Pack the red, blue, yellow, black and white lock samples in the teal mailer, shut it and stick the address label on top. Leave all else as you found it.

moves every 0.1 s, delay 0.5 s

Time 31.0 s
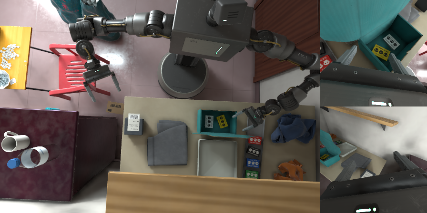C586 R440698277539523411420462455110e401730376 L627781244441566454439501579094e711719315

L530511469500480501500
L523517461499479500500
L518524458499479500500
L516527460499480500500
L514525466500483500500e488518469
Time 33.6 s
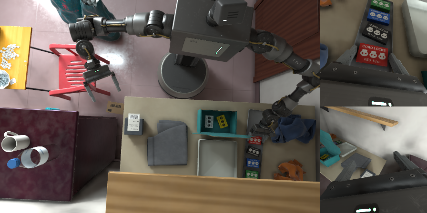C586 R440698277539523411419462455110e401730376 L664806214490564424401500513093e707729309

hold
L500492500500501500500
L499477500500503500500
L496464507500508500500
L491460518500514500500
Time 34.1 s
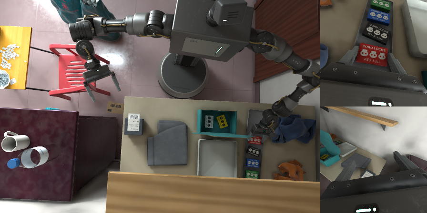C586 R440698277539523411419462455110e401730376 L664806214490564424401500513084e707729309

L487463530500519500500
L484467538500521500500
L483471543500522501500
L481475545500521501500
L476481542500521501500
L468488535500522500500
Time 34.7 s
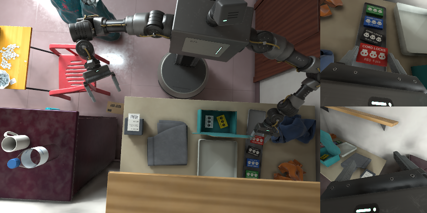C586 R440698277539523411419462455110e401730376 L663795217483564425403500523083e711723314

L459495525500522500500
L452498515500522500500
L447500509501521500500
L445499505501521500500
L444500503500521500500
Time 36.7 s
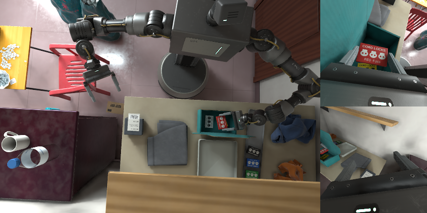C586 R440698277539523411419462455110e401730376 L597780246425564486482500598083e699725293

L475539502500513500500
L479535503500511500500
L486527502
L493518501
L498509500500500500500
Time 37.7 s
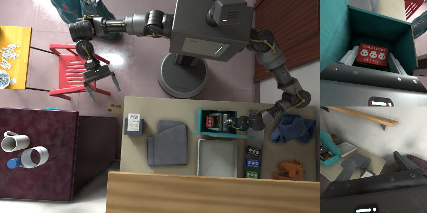C586 R440698277539523411419462455110e401730376 L583802248423564504506500600083e684737281

hold
L507485499500498500500
L515470499500495500500
L526457498500489500500
L535456498500485501500
L545461497499482501500
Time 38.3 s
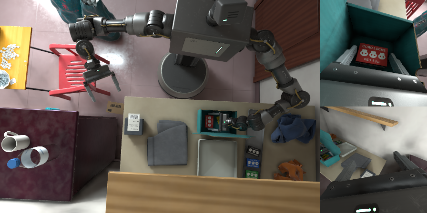C586 R440698277539523411419462455110e401730376 L583803248423564504506500600093e684738281

L552471497499481501500
L558483497500481501500
L561493497500482501500
L563499497500482501500
L563500496499482501500
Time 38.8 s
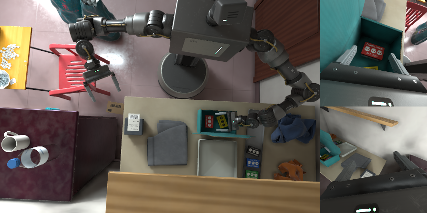C586 R440698277539523411419462455110e401730376 L594787247424564492490500599093e694730289

L564500494499482501500
L562501491499481501500
L556502481500480501500
L550503469500479500500
L538504454500480500500
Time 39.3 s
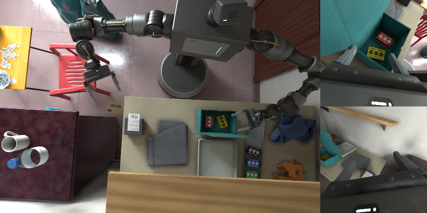C586 R440698277539523411420462455110e401730376 L623781245429563468460501592093e710721312

L526507444499480500500
L516511438499481501500
L512515439499481501500e485519460
L511520440500481501500
L511523442499482500500
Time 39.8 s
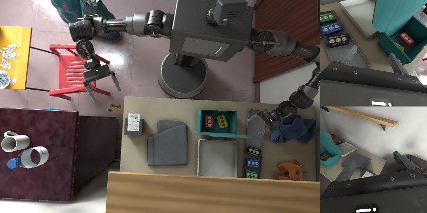C586 R440698277539523411419462455110e401730376 L650782236442562447432501574093e715714327

L509525452500484500500
L507522462500487500500
L504513477500492500500
hold
L500500499499499499500
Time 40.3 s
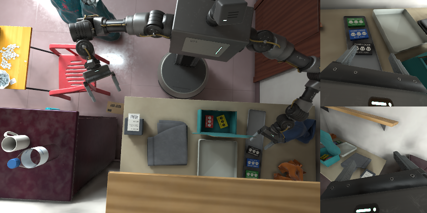C586 R440698277539523411419462455110e401730376 L659789208461560431413500549093e710722312

L499500501
hold
hold
hold
L500513500
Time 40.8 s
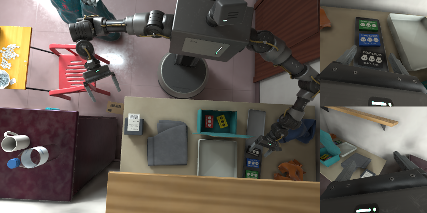C586 R440698277539523411419462455110e401730376 L661796195471560426407499536093e703729301

L500524500500499500500
L500529500
L501521500
L501512500
L500504501
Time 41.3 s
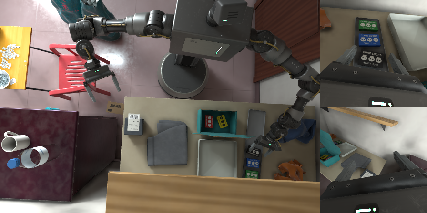C586 R440698277539523411419462455110e401730376 L661796195472560425407500536093e703729301

hold
hold
hold
L500499499500500500487
L500499500
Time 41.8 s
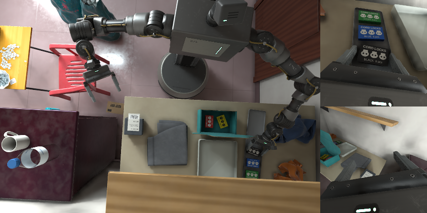C586 R440698277539523411419462455110e401730376 L661806195472560425406500535093e701734299

hold
hold
L500491500
L499476501500502500496
L497462510500507500500
L493458526500513500500
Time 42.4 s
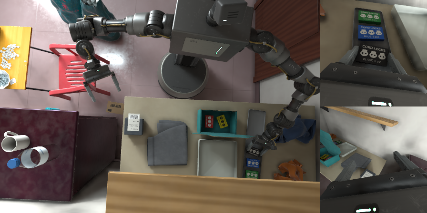C586 R440698277539523411419462455110e401730376 L661806195472560425406500535084e700734299

L491461542500516500500
L489466551500518501500
L488473557501518501500
L487479559501518500500
L485485560500518500500
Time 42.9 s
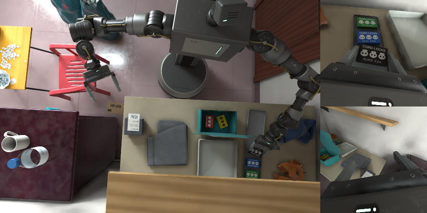C586 R440698277539523411419462455110e401730376 L661796197468560427408500540084e703730301

L481490561500519500500
L472494555500520501500
L459497545500521501500
L447498530500521501500
L440500517501520500500
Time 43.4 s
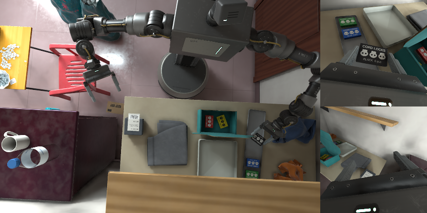C586 R440698277539523411419462455110e401730376 L655782222449561439423500564083e712719318

L437500508501518500500
L437500504500517500500e483515455
L437500503500517500500e479514452
L438499503500517500500
L442500503500516500500
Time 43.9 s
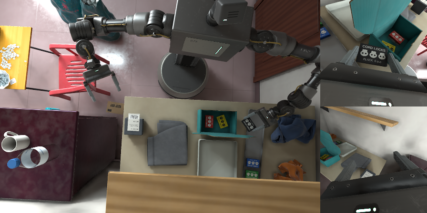C586 R440698277539523411419462455110e401730376 L640780243433560455445501583083e715715326

L451500503500513500500
L465500502500509500500
L483499501
hold
hold
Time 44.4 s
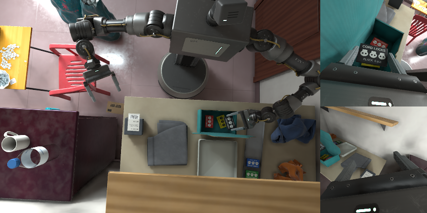C586 R440698277539523411419462455110e401730376 L607780246423560479474500597083e706723305

hold
L491514501500506500500
L481529502500511500500
L473542503500515500500
L472544502500514500500
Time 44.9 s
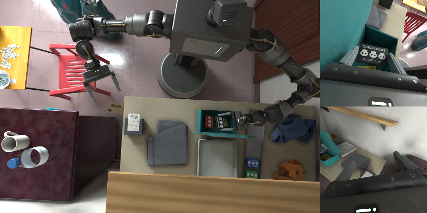C586 R440698277539523411419462455110e401730376 L595780246421560488484500599083e699726293

L479536502500510500500
L488525502
L496513501
L499505501499500500510
hold
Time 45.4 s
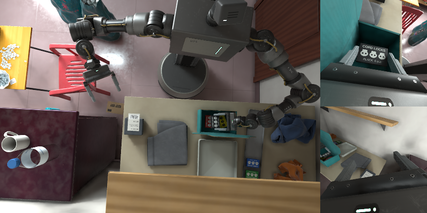C586 R440698277539523411419462455110e401730376 L588791247420560499499500600083e693731287

hold
hold
hold
hold
L508484499500498500500
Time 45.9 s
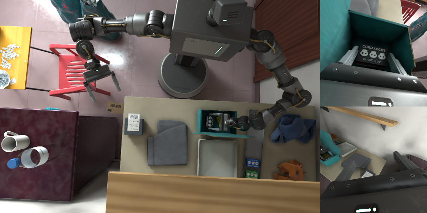C586 R440698277539523411420462455110e401730376 L583800248420560504506500600092e686738282

L517469498500494500500
L530457497500488500500
L541459499500483500500
L552468497500480501500
L559480497500480501500
L563491496500480501500
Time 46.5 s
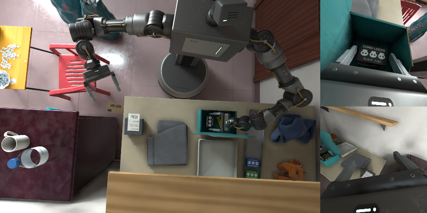C586 R440698277539523411419462455110e401730376 L585797247420560503504501600093e686737283

L564496496500481500500
L565500497500481500500
L565500496500481501500
L563501491499480501500
L560501482499479500500
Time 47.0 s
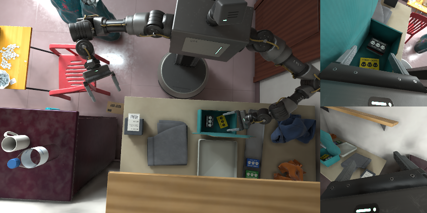C586 R440698277539523411420462455110e401730376 L607782246422560479475501597093e703726301

L549502470499478500500
L538502458500478500500
L524503445500479501500
L515503437500479501500
L509504433499480500500e485518459
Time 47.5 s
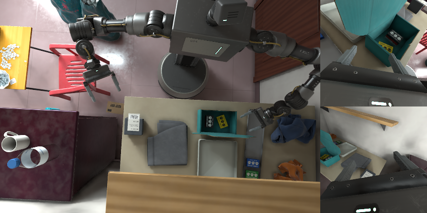C586 R440698277539523411420462455110e401730376 L639781243433559455445501583093e714716324

L507504434499480500500e481515455
L506507434499480500500e478517455
L505513436500480500500e474519454
L505520437500480500500e469523453
L505523440500480500500
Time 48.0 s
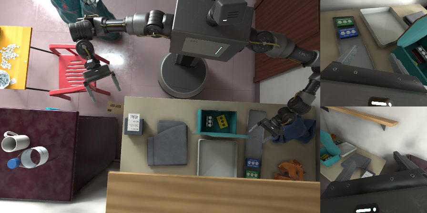C586 R440698277539523411419462455110e401730376 L653783220452558434419500559093e713719320

L504524449499483500500
L503522460499486499500
L502514477500491499500
hold
L499500499
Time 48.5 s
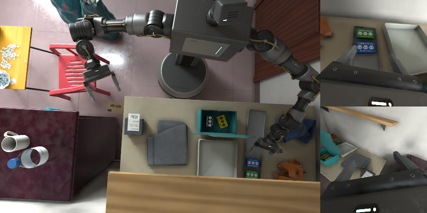C586 R440698277539523411419462455110e401730376 L657788189475558422405499530093e702727299

hold
hold
hold
hold
L499500499
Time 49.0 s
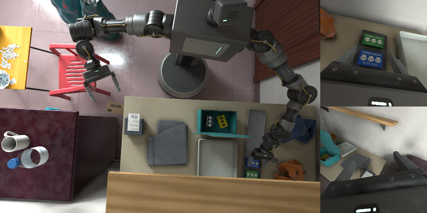C586 R440698277539523411419462455110e401730376 L659796175489558419401500514093e691735287

hold
hold
hold
L502513500
L503524500500499500500
L502529500
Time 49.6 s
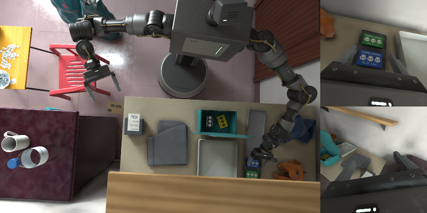C586 R440698277539523411419462455110e401730376 L658796175489558419401500514093e691735286

L501522499
L500513500
hold
hold
hold
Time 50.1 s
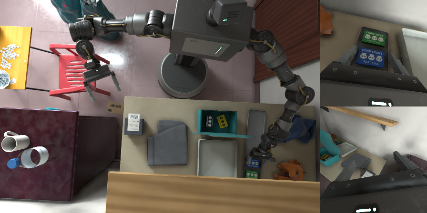C586 R440698277539523411419462455110e401730376 L659800175489558419401500514093e689737286

L500503501500500499487
hold
hold
hold
hold
hold
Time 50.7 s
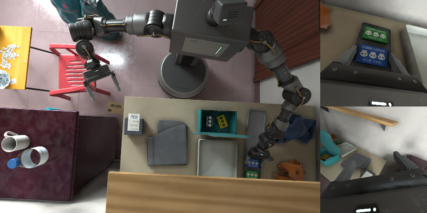C586 R440698277539523411419462455110e401730376 L659805175489557419401499513093e688740286

L501494500501501499500
L501480501501503499500
L499465509501507499500
L496457525500512500500
L494460540500516500500
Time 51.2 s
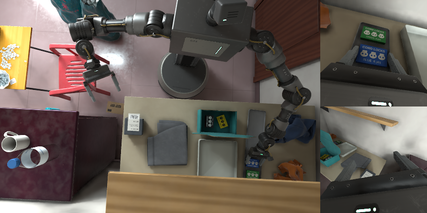C586 R440698277539523411419462455110e401730376 L659805175489556418401499513084e688740286

L494466550500518501500
L493473554500519501500
L492480557500519501500
L492486560500519500500
L492491562500519500500
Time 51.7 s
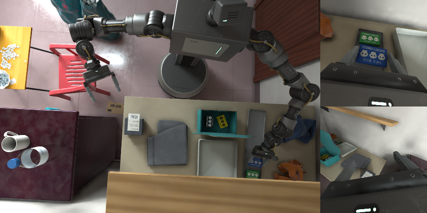C586 R440698277539523411419462455110e401730376 L658793181481557420403501523084e693734289

L492494563501518500500
L492496563501518501500
L488497560500519501500
L480498557500520501500
L469498549500521500500
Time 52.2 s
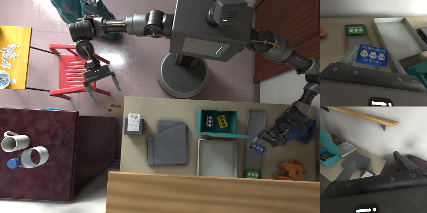C586 R440698277539523411420462455110e401730376 L655782207459557429414501551084e708723309

L457498538500521500500
L447499525500521500500
L441500514501520500500
L440500507501518500500e487515461
L439499504500518500500e482517456
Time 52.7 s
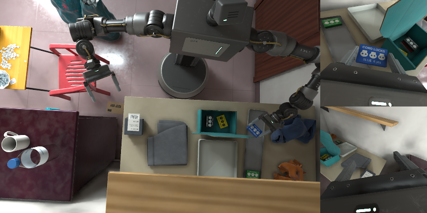C586 R440698277539523411420462455110e401730376 L648780236439557445433500574084e715715326

L439499503500517500500e478515453
L439500504500517500500
L444500503500516500500
L452500503500514500500
L467499502500509500500
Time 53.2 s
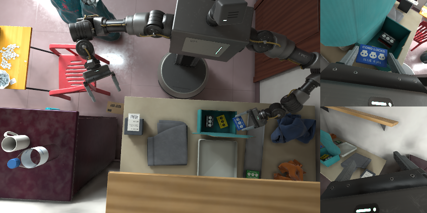C586 R440698277539523411419462455110e401730376 L622780245425557468461500592084e712719317

L484500501500504500500
hold
hold
hold
hold
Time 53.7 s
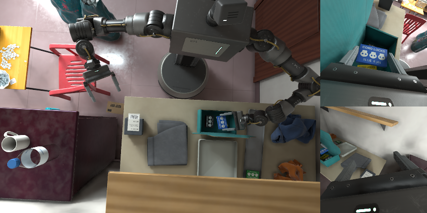C586 R440698277539523411419462455110e401730376 L597780246419558487484500599084e700726296

hold
hold
L501499501
hold
hold
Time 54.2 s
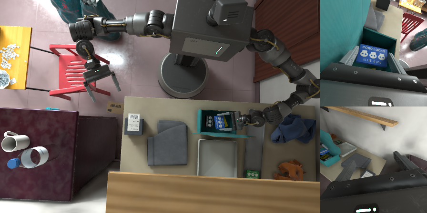C586 R440698277539523411420462455110e401730376 L593780247419558490488500599084e698727293

hold
L492512500500505500500
L483524501500510500500
L476534502500513500500
L476535501500512500500
L482530501500508500500
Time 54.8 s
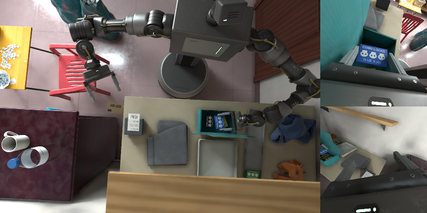C586 R440698277539523411419462455110e401730376 L593780247419558490488500599084e698727293

L490521501
L497510501
L499503501500500500510
L500500500
hold
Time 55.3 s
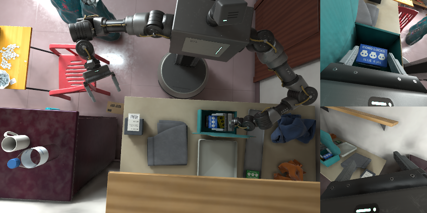C586 R440698277539523411419462455110e401730376 L586791247418557502503500600084e690733285

hold
hold
hold
hold
R500501499500500499500
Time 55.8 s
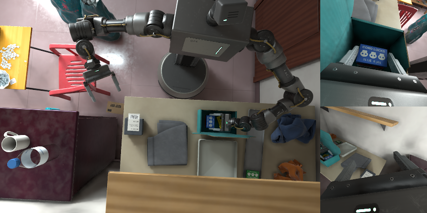C586 R440698277539523411419462455110e401730376 L583796247418557505506500600090e687736283

R500503497501500498500
R500505494501501496500e501505495
R501507491501501494500e502509492
R502509488502501492500e502512489
R503511485503501490500e502512488
R505513482503501489500e503514485
R508515478504501487500e504516481
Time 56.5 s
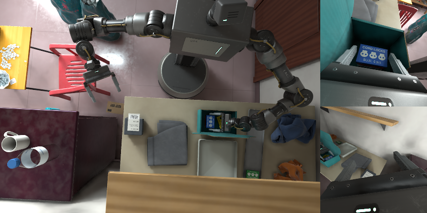C586 R440699276540523411419463454110e402730376 L583796247418557505506500600094e687736283

R512516476505501486500e505517477
R516517473505501486500e506516475
R521518470506500485500e508517471 L500500500
R527519467506499485500
R534519465507498485500
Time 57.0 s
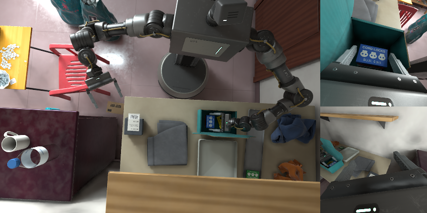C586 R441704270541521411414476455110e402735371 L583796247418557505506500600094e687736283

R540519464508498486500e512511459
R547518464509497487500e513506457
R554517464510497488500e515502454
R560515466510496490500e518499451
R564515468510496492500e520495450
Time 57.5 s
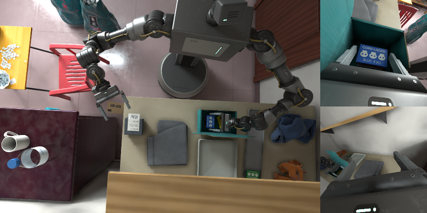C586 R451713255546518413411504454110e406743358 L583796247418557505506500600094e687736283

R567514471510496494500e521490450
R569514475510496496500e523483450
R571514479510496499500e524479451
R569514483509497501500e526475453
R567516486508498503500e528470455
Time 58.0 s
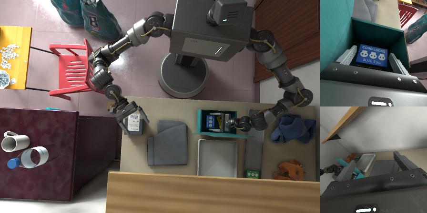C586 R473721239554521418417528452110e413746336 L583796247418557505506500600094e687736283

R562517489507499505500e528467459
R555518492506500508500e527464463
R547518494505502509500e529462466
R539518495503503510500e527461471
R532517495502503510500e526461475
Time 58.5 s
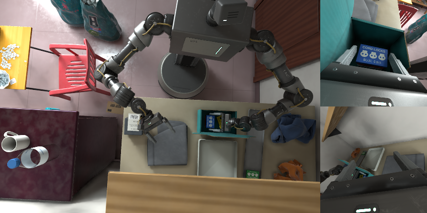C586 R509728226560532427421540453110e424739312 L583796247418557505506500600094e687736283

R524516494500504511500e527462479
R516515493499505511500e526462483
R510513492498505511500e525462486
R505510492497505511500e523465490
R500508492496505510500e521468492
